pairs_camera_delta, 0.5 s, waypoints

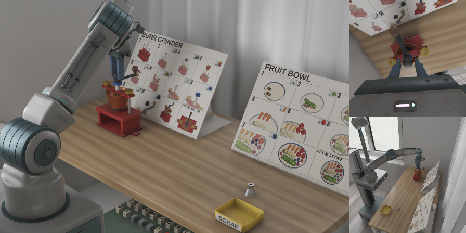R -192 -142 1904, 0 91 41, 54 35 -77, 37. Camera 858, 1 -91 -41

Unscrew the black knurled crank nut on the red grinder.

position x=+0 y=+1 z=+0 rotation rx=+0.5 ry=+10.9 rz=+5.0
